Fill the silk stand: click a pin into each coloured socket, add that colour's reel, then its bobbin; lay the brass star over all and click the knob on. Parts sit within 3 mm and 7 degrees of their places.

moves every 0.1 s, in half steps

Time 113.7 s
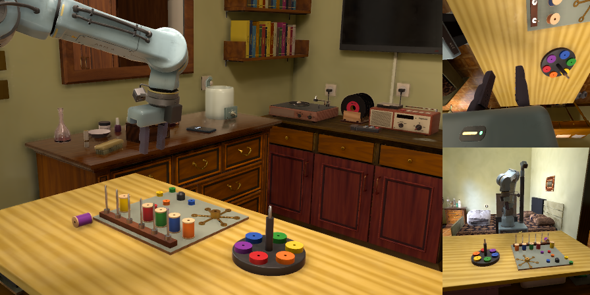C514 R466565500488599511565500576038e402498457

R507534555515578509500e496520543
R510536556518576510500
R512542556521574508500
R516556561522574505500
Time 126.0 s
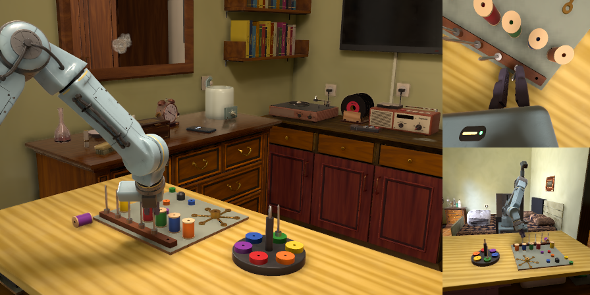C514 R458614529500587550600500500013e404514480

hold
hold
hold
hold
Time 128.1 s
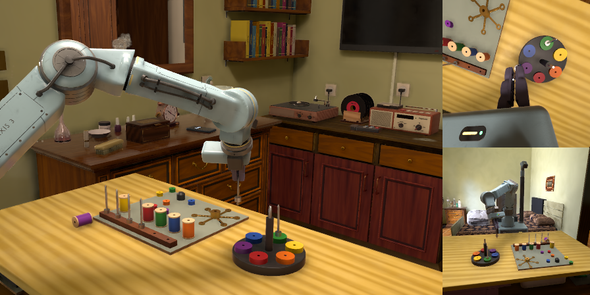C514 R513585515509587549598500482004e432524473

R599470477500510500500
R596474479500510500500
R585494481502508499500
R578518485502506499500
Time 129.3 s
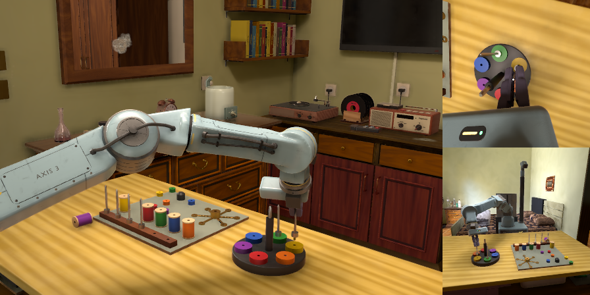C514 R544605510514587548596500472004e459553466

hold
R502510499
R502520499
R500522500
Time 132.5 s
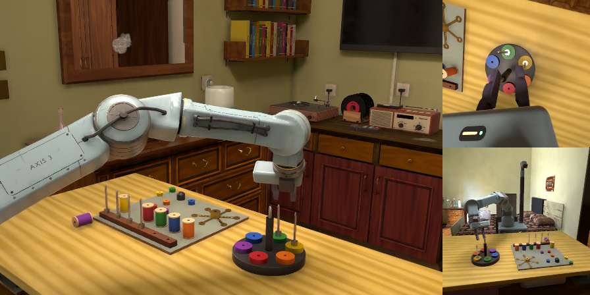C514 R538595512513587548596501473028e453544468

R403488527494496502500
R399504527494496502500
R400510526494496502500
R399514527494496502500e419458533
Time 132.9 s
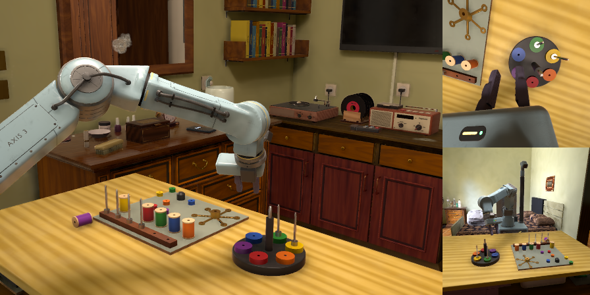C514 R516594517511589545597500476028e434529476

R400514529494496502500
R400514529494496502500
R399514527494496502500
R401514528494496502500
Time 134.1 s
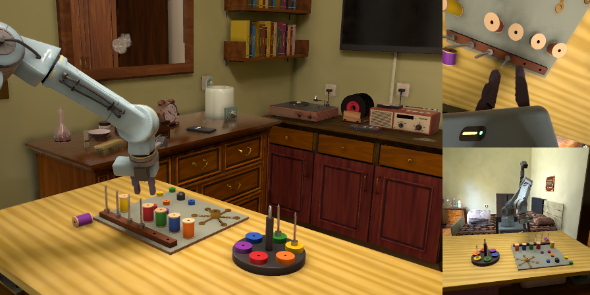C514 R454603534506594534599500485028e389514484

R484504505
R496502500498500501500
hold
hold
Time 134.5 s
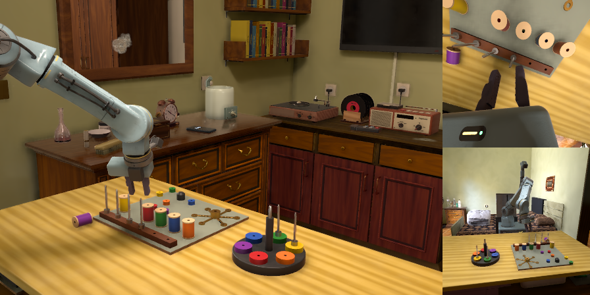C514 R452603535505594533599500485028e388514484

hold
R497524509500500500488
R492548517502500499485
R493552514
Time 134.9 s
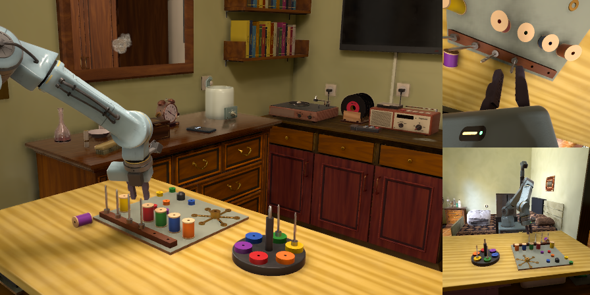C514 R451609537505594534599500485017e388517487

R493538504
R493524500
R494510502
hold
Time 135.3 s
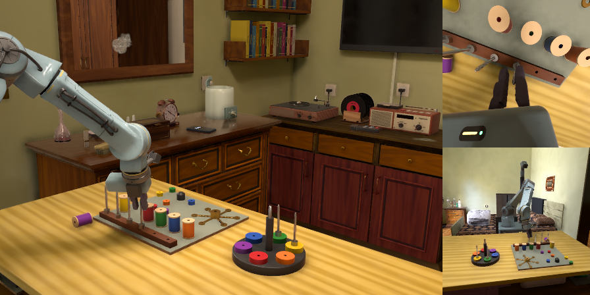C514 R450614537505594534599500485013e389519489

hold
R500500500500498500487
hold
R500500500500500500500
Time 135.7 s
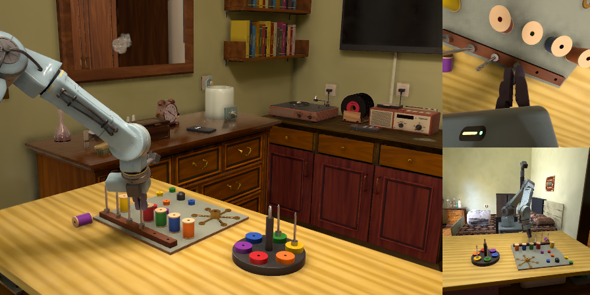C514 R449614537505594534599500486005e389519489

hold
hold
hold
hold
hold
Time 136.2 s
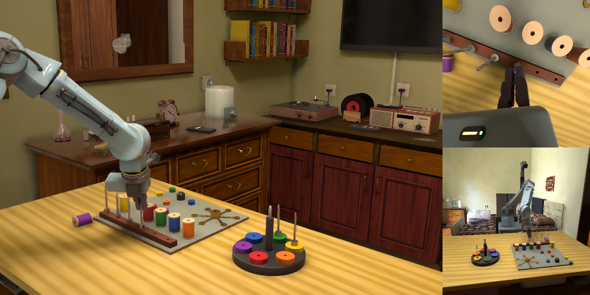C514 R449614537505594534599500485003e389519489

R500486500
R503472498
R521460489
R544458479
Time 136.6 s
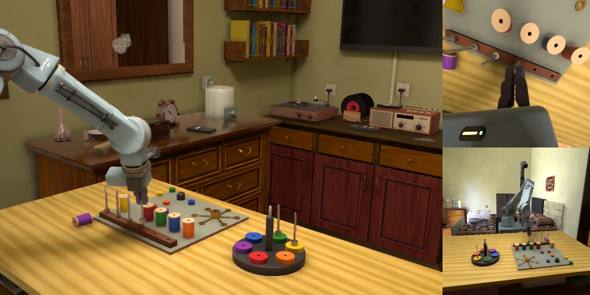C514 R451609536505594534599500486003e389517487

R569468467
R590480459e556506495
R601492454
R601496454
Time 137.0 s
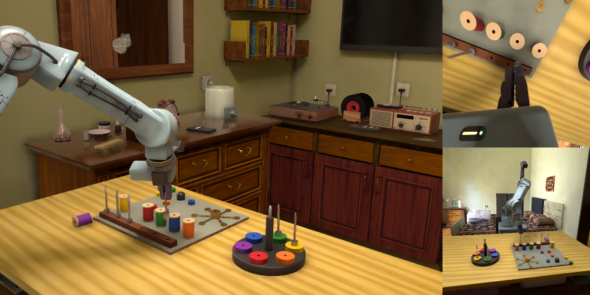C514 R469604529505594534599500486003e400517485

R600498452
R600498452
R598500454
R597500455
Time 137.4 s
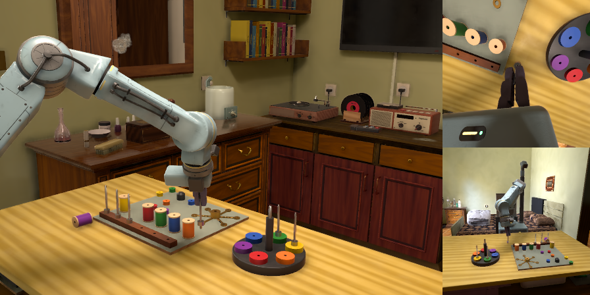C514 R488604520505594534599500485003e417522482

R597498455498500501500
R600498455
R601500454
R600500452
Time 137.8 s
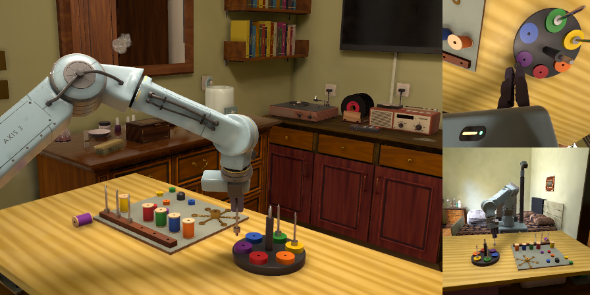C514 R513603509505594533599500485003e435530477

R595500456
R593504457
R579510464
R561512473
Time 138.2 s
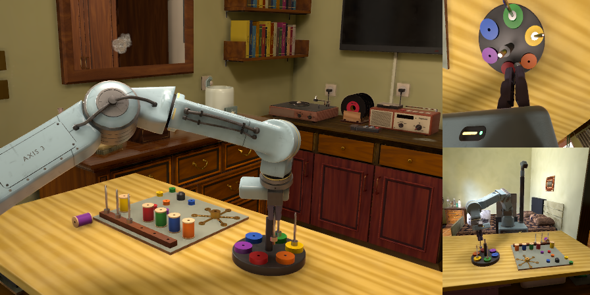C514 R531604500505594533599500485004e451542468

R534510486
R513508494
R502504499
hold
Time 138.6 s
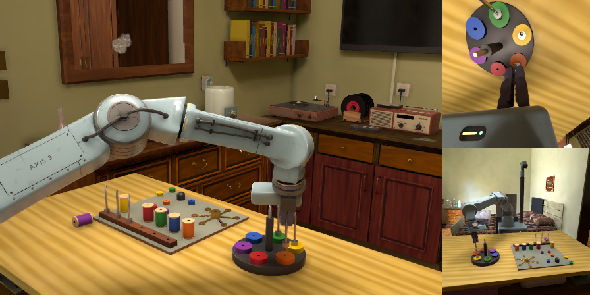C514 R537606497505594534599500485004e455546466

hold
hold
R500510500
R502518499503500501500
R500520500
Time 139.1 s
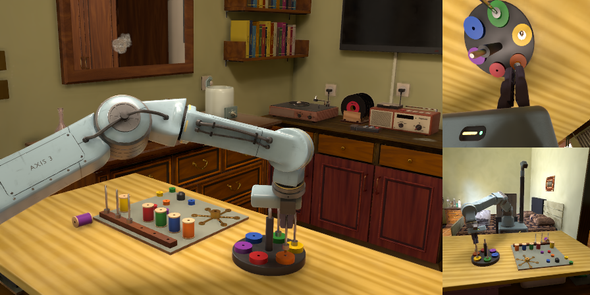C514 R537608497505594535599500485004e456547466

R499516498501500502500
R500516500
R500520500
R500524500
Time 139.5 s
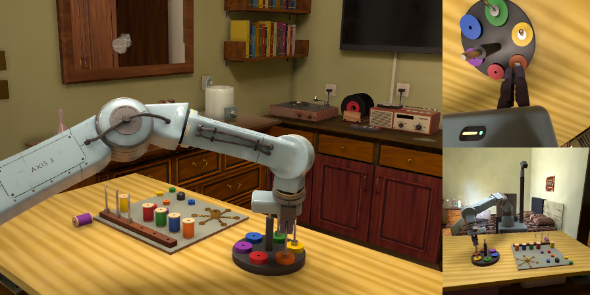C514 R537611497505593535599501485004e456548466

R500526500
R500522500
hold
hold
R501510502
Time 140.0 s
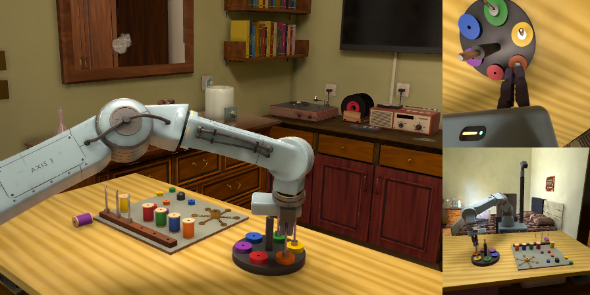C514 R537611497505593535599500485004e456548466

R501498502
R500496500
R500496500
hold
hold
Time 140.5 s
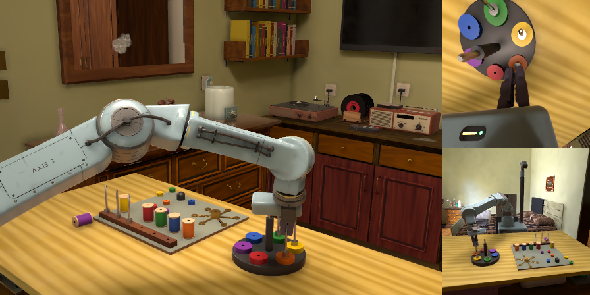C514 R537611497504594535599501485004e456548466

R500496500500500500510
R500496500500500500508
hold
hold
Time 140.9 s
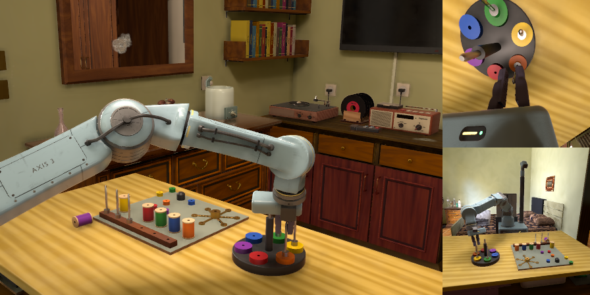C514 R537611497504594535599501485014e456548466

hold
hold
R503492501
R504478500
R503452498
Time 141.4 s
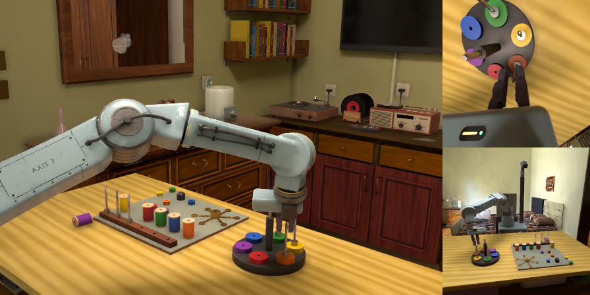C514 R538609497504594535599501485014e457548465

R495430503500500500514
R462436519e459452517
R428460536e430436540
R405482549e413432549
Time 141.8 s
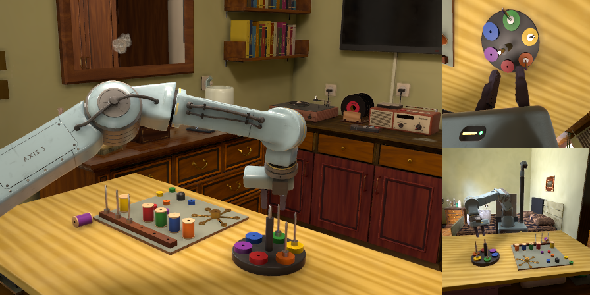C514 R530597501504594535599501485028e449538468

R402500546499500498500
R400510548
R398510549
R398508549
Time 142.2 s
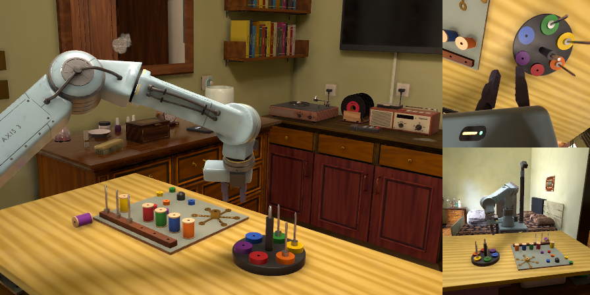C514 R508598511505594535599500485028e430526477

R398508551
R401508549
R401510549
R396510550
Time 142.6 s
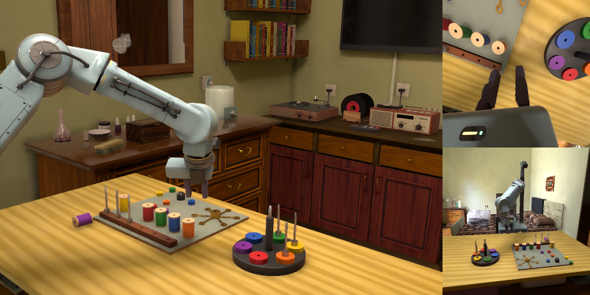C514 R486600522505594534599500486028e413520482

R398508551
R399508550
R401508549499500498500e423492516
R398510549e420496516
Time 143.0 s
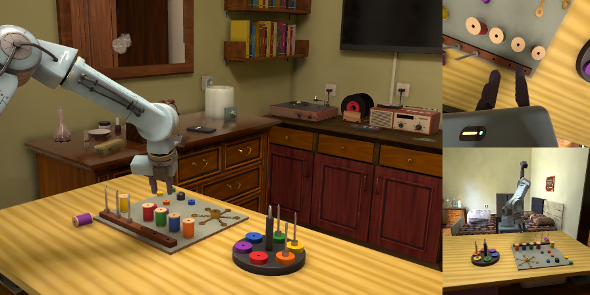C514 R464602533505594534599500486028e396516485

R399508550
R414508543
R433506533
R458504520
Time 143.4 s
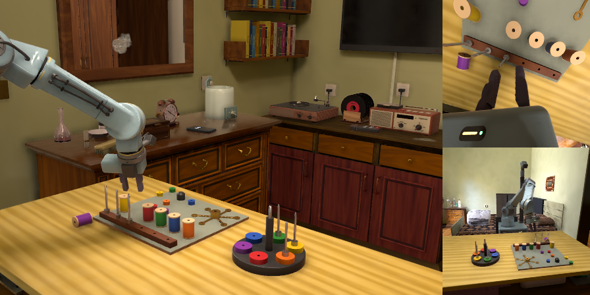C514 R445603542505594533599500485028e382516487

R482502509
hold
hold
hold
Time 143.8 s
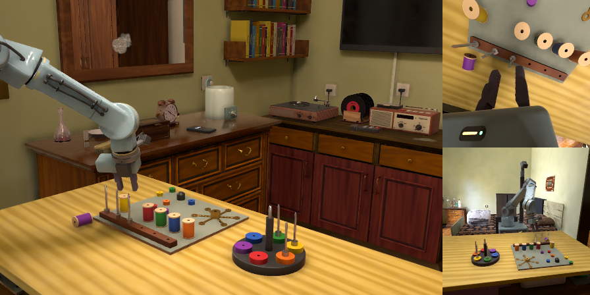C514 R443604543505594533599500486028e381516487

R494524509500500500488
R486546516501500502485
R489550512
R495536503
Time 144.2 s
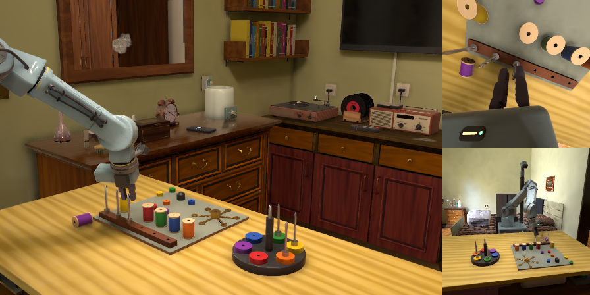C514 R441612545505594534599500485013e381520490

R494524499
R494510502
R496502500
R498500501
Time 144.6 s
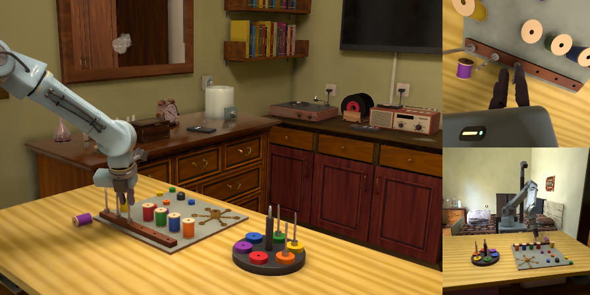C514 R440614545505594534599500485013e381521491

hold
R500500500500500500487
R500500500
hold
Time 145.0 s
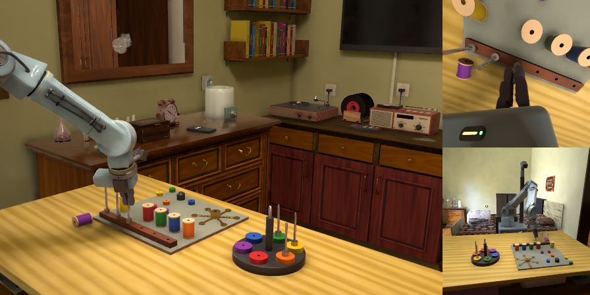C514 R440614545505594534599500485005e381521491

hold
hold
hold
hold
hold
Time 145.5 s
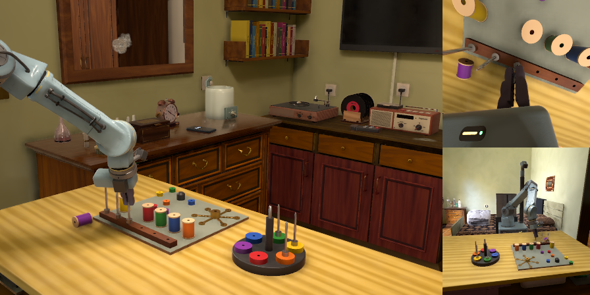C514 R440614545505594534599500485004e381521491

R500486500
R502470499
R516452495
R538442490
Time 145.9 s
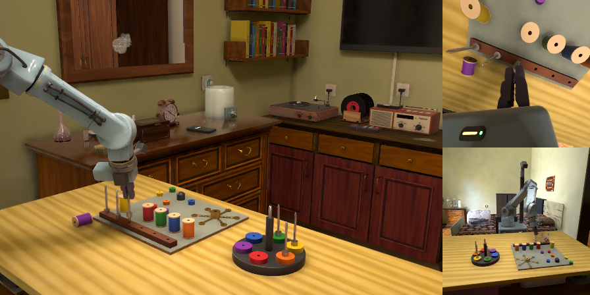C514 R441608545505594534599500486004e381518489

R570452479
R593468474
R608484469
R607494470
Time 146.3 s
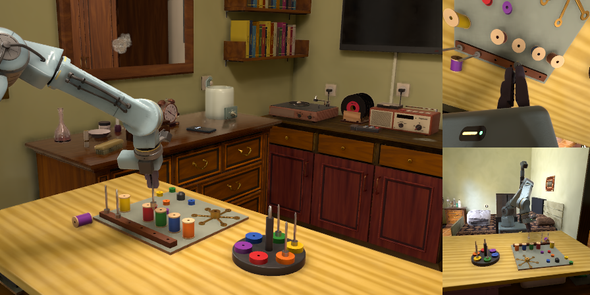C514 R457601541505594534599500485004e393518487

R607498470
R610500468
R610500468
R607500470
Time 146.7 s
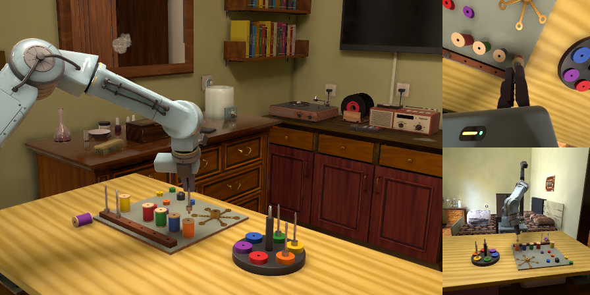C514 R483600533504594534599501485004e411524486

R608500469499500498500
R608500469
R608504469500500500500
R604510469
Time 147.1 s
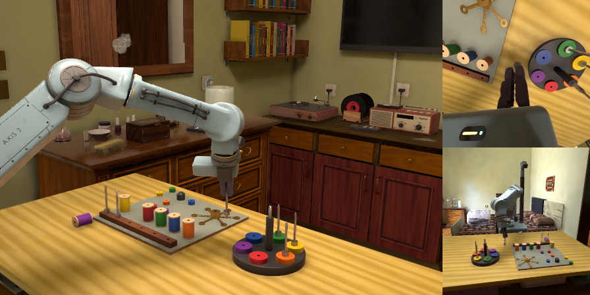C514 R507600526505594533599500485004e430533483

R585522477
R560530483
R531524492
R511512498
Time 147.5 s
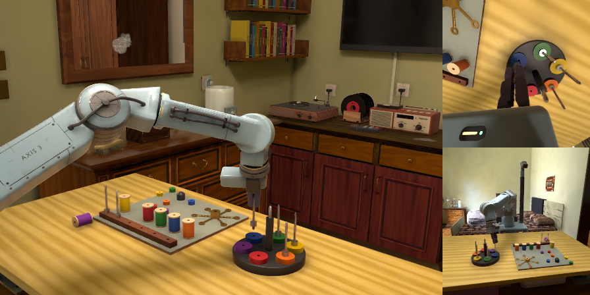C514 R521605522505594534599500485004e443544479

hold
R498502501
hold
hold
R499510498
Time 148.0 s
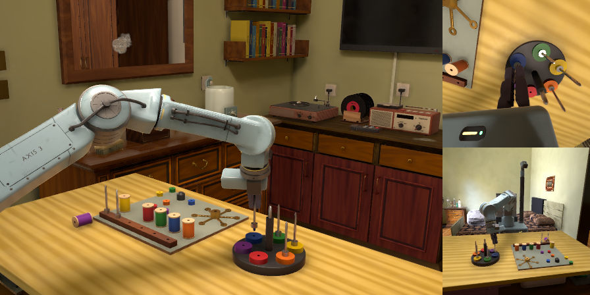C514 R521606523505594534599500485004e443544479

R499518498501500502500
R499520498
R500516500e498510508
R500516500
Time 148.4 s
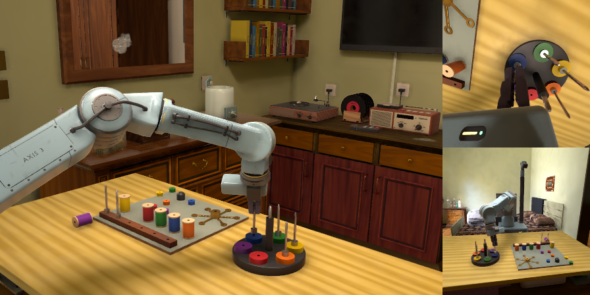C514 R521609522504594535599501485004e443545480

R500522500
R500526500
R500530500
R500530500
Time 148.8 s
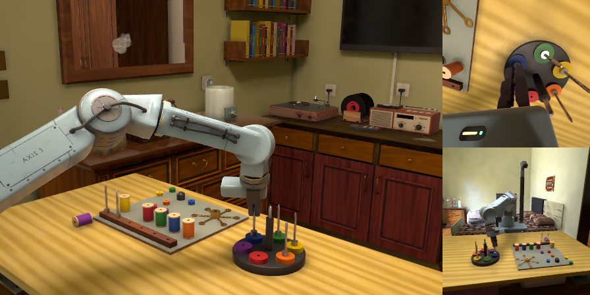C514 R521611522505594535599500485004e443546481

hold
hold
R500510500
R500498500
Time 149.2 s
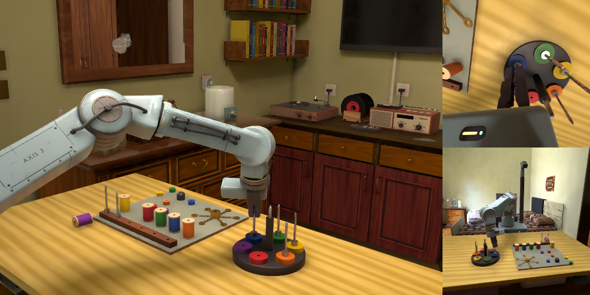C514 R521611522505594535599501485004e443546481

R500496500
hold
hold
R500500500
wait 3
R500500500500500500510
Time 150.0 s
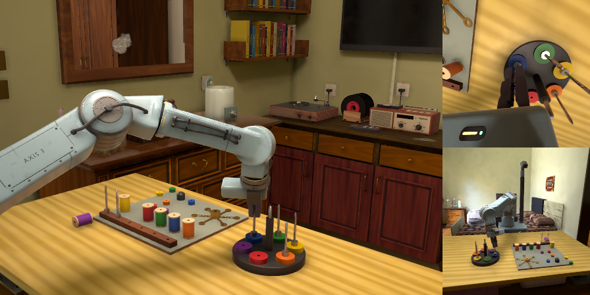C514 R521611522504594534599501485004e443546481

R500500500500500500508
hold
hold
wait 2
R502490499
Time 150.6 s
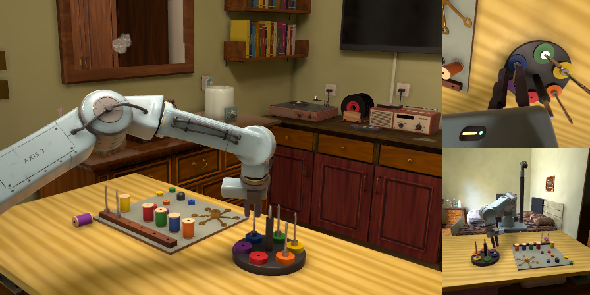C514 R521611522504594534599501485014e443546481

R504474500
R503448501
R494432502500500500514
R461438513
